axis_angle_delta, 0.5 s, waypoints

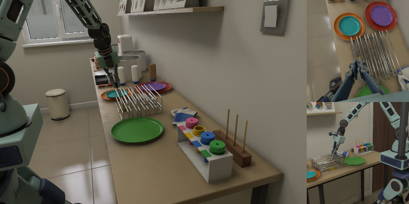R 410 412 151, 20 31 -93, 98 -2 20, 5. Base. Camera 284 -669 466, 26 89 -37, 95 -30 -5

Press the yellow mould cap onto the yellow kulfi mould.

position: 2.0 0.2 -0.2; rotation: 0.03 1.00 -0.01 9.9; gripper: 0.0
base: 0.0 0.0 0.0
